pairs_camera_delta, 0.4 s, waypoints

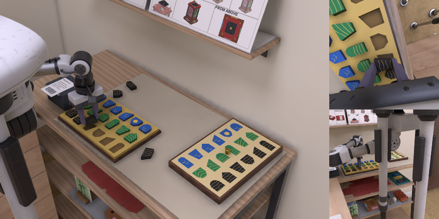R -266 30 1367, -1 79 61, -78 38 -50, 41. Base. Camera 1722, 1 -79 -61

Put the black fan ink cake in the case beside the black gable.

position x=-5 y=+6 z=-2 rotation rx=-0.5 ry=-5.4 rz=-4.1 grip=-6 | base forward=+0 left=+0 turn_left=+0.0
